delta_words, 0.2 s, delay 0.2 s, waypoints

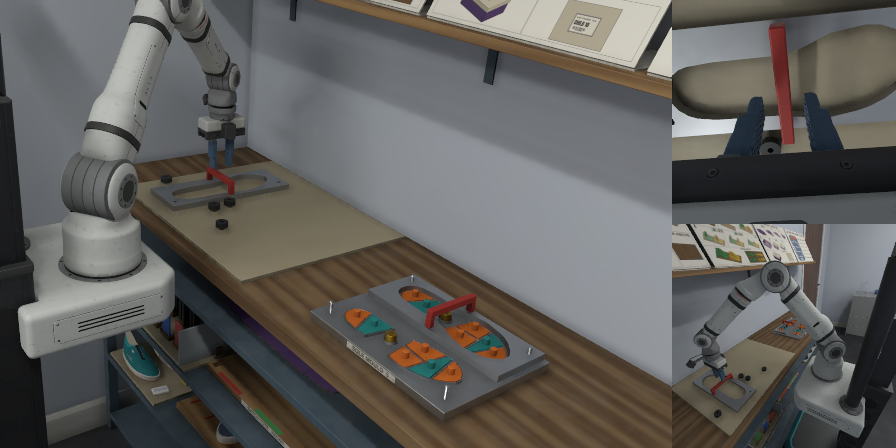R -239 674 1834, 0 100 0, 79 0 61, 34. Base. Camera 763, 4 41 91, 100 -9 0

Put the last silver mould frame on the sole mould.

R down 26 near 1 cw 1 B500500500
